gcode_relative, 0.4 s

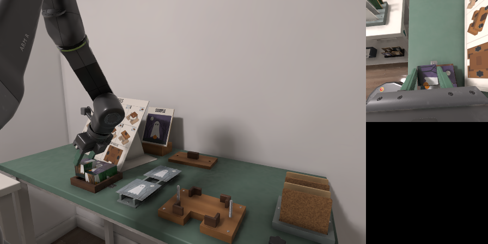R 472 253 87, 1 61 -79, 100 -1 0, 47. Base. Camera 12 -379 366, 86 47 -20, 48 -88 1

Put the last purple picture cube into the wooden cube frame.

G91 G1 X1.2 Y-0.8 Z-15.2 A0.0 B0.0 C0.0 S37.0
